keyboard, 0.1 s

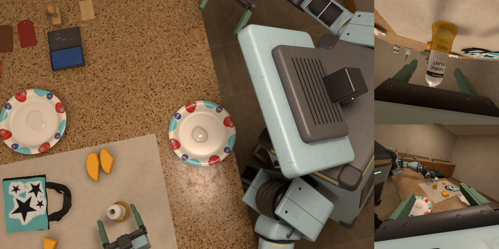R 102 989 512, -46 7 -89, -81 -43 39, 110. L -184 1201 -2, -41 37 83, -90 1 -44, 92. Camera 1303, 1 98 22, 100 -1 0

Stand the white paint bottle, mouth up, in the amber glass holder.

L> d7 r12 s13
